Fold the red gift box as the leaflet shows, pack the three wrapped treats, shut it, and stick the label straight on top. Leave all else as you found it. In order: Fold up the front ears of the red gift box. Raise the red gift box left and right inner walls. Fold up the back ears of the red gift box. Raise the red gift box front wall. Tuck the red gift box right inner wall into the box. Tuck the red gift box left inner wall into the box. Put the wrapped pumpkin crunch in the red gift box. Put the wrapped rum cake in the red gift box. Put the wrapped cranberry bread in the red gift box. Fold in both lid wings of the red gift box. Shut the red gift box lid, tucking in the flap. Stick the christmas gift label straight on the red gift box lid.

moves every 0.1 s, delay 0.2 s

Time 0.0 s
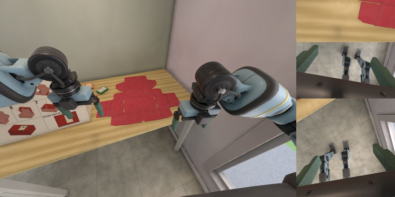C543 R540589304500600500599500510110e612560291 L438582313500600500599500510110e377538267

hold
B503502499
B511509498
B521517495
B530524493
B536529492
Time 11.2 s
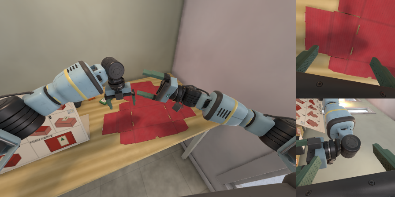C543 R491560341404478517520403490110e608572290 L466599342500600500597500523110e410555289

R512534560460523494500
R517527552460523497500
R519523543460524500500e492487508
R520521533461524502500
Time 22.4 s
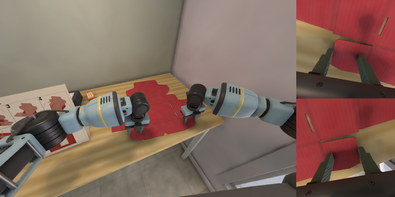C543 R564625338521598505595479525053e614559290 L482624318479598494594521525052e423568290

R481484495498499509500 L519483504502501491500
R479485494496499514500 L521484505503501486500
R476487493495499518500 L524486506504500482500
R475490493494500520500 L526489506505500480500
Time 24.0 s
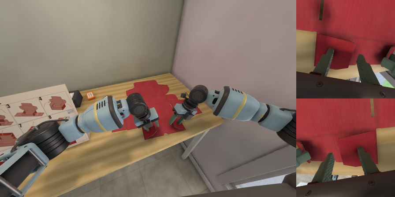C543 R539625331467594491591534524050e616566286 L506625324533594508591466524049e420579285

R502494500501500496500 L498493500499500504500
R504486501502500492500 L497486500498500508500
R505479502503500489500 L496479499498500511500
R506476501503500488500 L494475498497500512500
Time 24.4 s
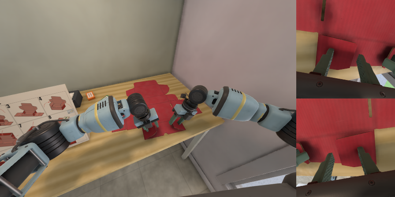C543 R540623331472596493593529524050e616565287 L506622324527596507593472524050e421577287

R509474502503499488500 L490473497497500512500
R513475503503499488500e497480506 L487475496497500512500e508475509
R514476503503500488500 L487475496497500512500
R513477503503500489500 L488476497497500511500
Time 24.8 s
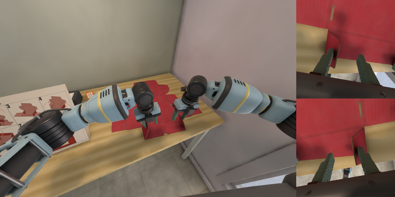C543 R544612332490599497596511526050e614558290 L501612323510599503596490525050e426567291

R508486502 L492486498498500507500
R502495501500500498500 L497495499
hold
hold
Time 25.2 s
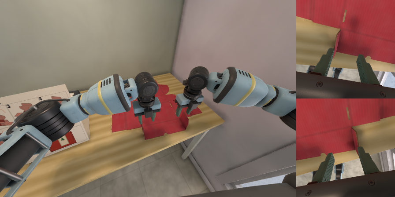C543 R547605333500600500597501526050e613553292 L498605322499600500597501525050e428562293

hold
R514502521500501501538 L479505510500500498538
R527504543500502502500 L457509520500500496500
R534507551500502502500 L445512524500500496500
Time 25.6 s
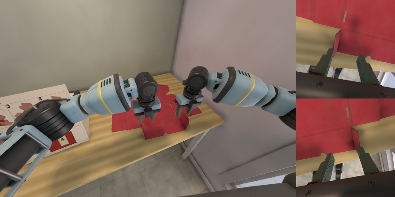C543 R549606336499600499597501525056e612554292 L495606323500600500597500525056e425562292

R536510548500501502500 L445512522500501497500
R539514545 L446513520e464501487
R540518543501499501500 L447514519e468500487
R540522541 L447517519501499501500e473501487
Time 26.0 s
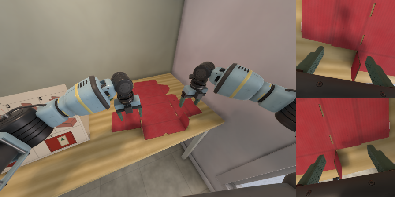C543 R565609356496600498597504523088e610555293 L472611333505600500597495524088e408564287

R537524538501499499500 L451519517501499502500
R523525525 L469521511
R507526509 L490523505
R500525501 L501524501
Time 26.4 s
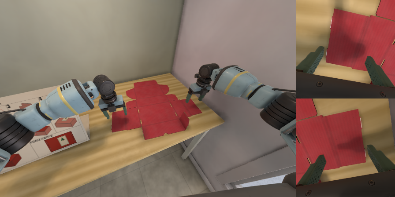C543 R579619370496600498597504525088e603558297 L453619339503600501597497525088e399566282

R498524500 L503524500
R498519500500500500500e496505501 L502520500
R498514500 L502514500
R497507499 L504507501
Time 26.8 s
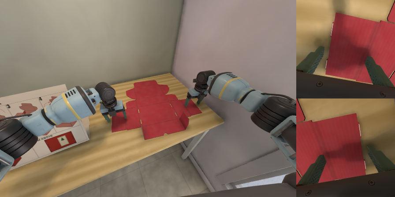C543 R579629370496600499597504525088e600562297 L453628340503600501597497525088e401570281

R494505498 L506502501
R491505497 L508502502
R489504497 L508502502
R490503497500500500500 L507501502499500501500
